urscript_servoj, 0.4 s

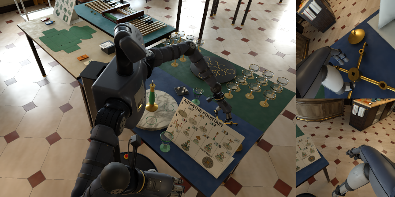R joints 1 68 58 119 107 -106 38, 331 -392 521, -1 50 -87, 100 0 0, 96, tips 15 -12 123, 21 106 124, 4 106 125, -13 107 122, -28 104 102. L joints 84 55 -127 79 108 -12 -15, 577 351 87, 0 -1 -100, -89 46 0, 55, tips 15 -12 124, 24 -82 125, 6 -82 125, -10 -41 66, -21 -39 60. Torso joints 778. Base. Camera 367 -713 1193, -20 69 -70, 96 29 2
servoj([0.0158, 1.1860, 1.0127, 2.0818, 1.8606, -1.8448, 0.6581]) # right
rq_move(0) # right
set_thumb([0.015, -0.012, 0.123]) # right
set_index([0.021, 0.106, 0.124]) # right
set_middle([0.004, 0.106, 0.125]) # right
set_ring([-0.013, 0.107, 0.122]) # right
set_little([-0.028, 0.104, 0.102]) # right
servoj([1.4748, 0.9641, -2.2211, 1.3863, 1.8849, -0.2047, -0.2677]) # left
rq_move(108) # left
set_thumb([0.015, -0.012, 0.124]) # left
set_index([0.024, -0.082, 0.125]) # left
set_middle([0.006, -0.082, 0.125]) # left
set_ring([-0.010, -0.041, 0.066]) # left
set_little([-0.021, -0.039, 0.060]) # left
set_torso([0.778])
set_base([0.000, 0.000, 0.0000])

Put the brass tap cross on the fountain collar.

servoj([0.0160, 1.1888, 1.0111, 2.0802, 1.8619, -1.8434, 0.6587]) # right
servoj([1.4530, 0.9530, -2.2142, 1.3674, 1.8881, -0.1888, -0.2758]) # left
set_thumb([0.015, -0.011, 0.124]) # left
set_torso([0.777])
set_base([0.000, 0.000, -0.0004])
